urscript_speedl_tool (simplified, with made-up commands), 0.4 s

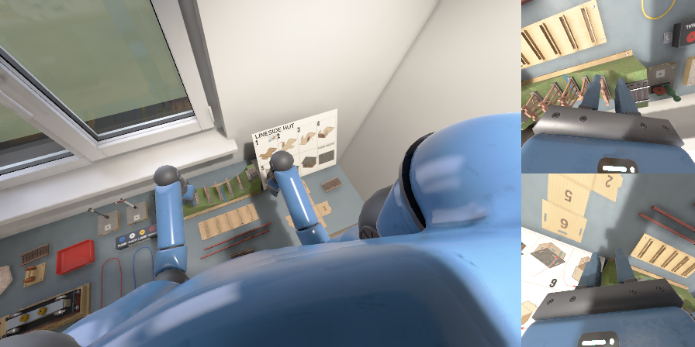R 68 767 348, 0 100 0, -57 0 -82, 28. L -297 781 300, 0 100 0, -100 0 9, 28. Base. Camera 919, 0 87 49, 100 0 0

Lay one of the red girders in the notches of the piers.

right: speedl(in_tool([0.001, 0.165, 0.064, -0.01, 0.01, -0.68]), a=5)
right: rq_move(178)
left: speedl(in_tool([0.183, -0.011, -0.014, 0.00, 0.01, 0.67]), a=5)
left: rq_move(178)
set_base([0.000, 0.000, 0.000])
